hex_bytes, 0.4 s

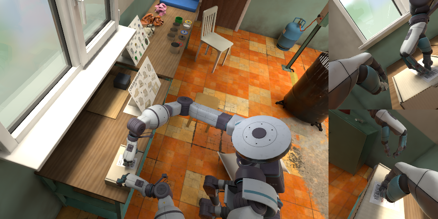R -46 1230 575, -1 100 1, -33 1 -94, 0, tips 19 51 152, 29 63 154, 6 62 154. L -63 1168 414, -49 86 15, 82 51 -25, 9, tips 22 -44 154, 30 -73 155, 6 -73 154. Base. Camera 1328, 10 77 63, 99 -13 0

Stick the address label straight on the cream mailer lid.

8058027FF800800800FEF8008008008008008008008008009FD776A2A662858878FFF8027C480180084E80280084A802800800800
